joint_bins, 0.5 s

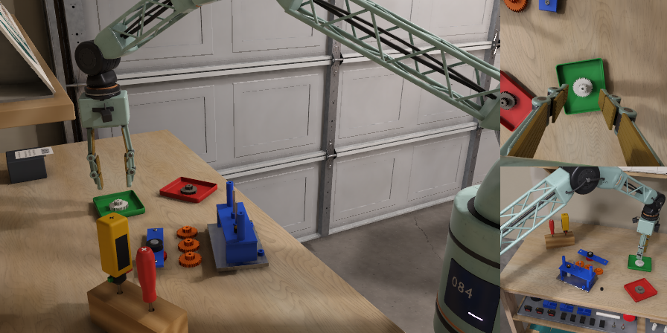R joints 47 58 63 0 59 -120, 713 -731 954, -1 0 -100, 96 -29 -1, 66. Torso joints 167. Camera 932 542 1482, -42 -83 -37, -89 45 0

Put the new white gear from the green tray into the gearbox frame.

129 134 131 128 119 127 95 128
